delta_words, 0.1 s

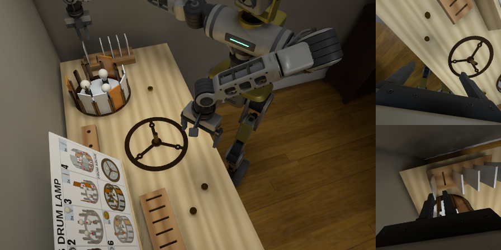R -471 795 1074, 1 100 -1, 94 0 33, 22. L 65 722 475, 0 100 0, -84 0 55, 110. Base. Camera 969, 3 81 58, 100 -4 0

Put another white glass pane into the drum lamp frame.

R left 14 down 7 near 3 tipaway 0 L right 0 tipaway 0 B500500500
